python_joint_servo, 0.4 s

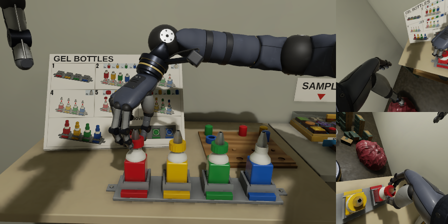R joints 83 24 -80 73 106 -68 -43, 584 -16 125, 0 -1 -100, 3 100 -1, 28, tips 14 25 124, 24 68 125, 6 67 125, -10 40 61, -21 40 54. L joints 100 53 -67 111 76 -97 53, 523 226 323, 0 0 -100, -100 0 0, 96, tips 15 12 123, 21 -106 124, 4 -106 125, -13 -107 122, -28 -104 102. Torso joints 587. Base. Camera 201 323 351, 62 -72 -31, -75 -66 2
right.servo_j([1.452, 0.410, -1.388, 1.282, 1.848, -1.182, -0.754])
right.gripper.move(0.028)
right.move_thumb(0.014, 0.025, 0.124)
right.move_index(0.024, 0.068, 0.125)
right.move_middle(0.006, 0.067, 0.125)
right.move_ring(-0.010, 0.040, 0.061)
right.move_little(-0.021, 0.040, 0.054)
left.servo_j([1.748, 0.926, -1.161, 1.931, 1.321, -1.689, 0.932])
left.gripper.move(0.096)
left.move_thumb(0.015, 0.012, 0.123)
left.move_index(0.021, -0.106, 0.124)
left.move_middle(0.004, -0.106, 0.125)
left.move_ring(-0.013, -0.107, 0.122)
left.move_little(-0.028, -0.104, 0.102)
torso.move(0.587)
base.move(0.000, 0.000, 0.000)

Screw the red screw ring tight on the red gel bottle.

right.servo_j([1.533, 0.511, -1.544, 1.602, 1.369, -0.958, 0.282])
right.gripper.move(0.014)
right.move_thumb(0.016, 0.041, 0.120)
right.move_index(0.023, 0.060, 0.123)
right.move_middle(0.006, 0.059, 0.122)
right.move_ring(-0.010, 0.041, 0.057)
right.move_little(-0.021, 0.040, 0.053)
left.servo_j([1.744, 0.928, -1.162, 1.933, 1.319, -1.686, 0.933])
torso.move(0.589)
